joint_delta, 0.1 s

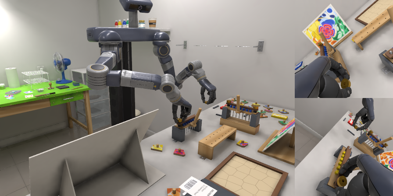R joints 42 75 -97 86 103 -55 -50, 468 -77 114, 0 0 -100, 7 100 0, 32, tips 15 24 125, 24 71 126, 6 70 126, -10 40 63, -21 39 57. L joints 60 25 -65 117 17 -89 15, 458 216 137, 0 0 -100, -100 3 0, 16, tips 15 -28 125, 24 -58 125, 7 -61 125, -10 -43 56, -22 -42 51. Torso joints 616. Base. Camera 1007 -827 509, -69 66 -29, 70 72 -1

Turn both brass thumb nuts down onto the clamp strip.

R420496542378587336231499t500500500i500499500m500500500r500500502l500500502 L366529499498418449666485t500481494i499507498m499514493r500501501l501501501 T499 B500500500
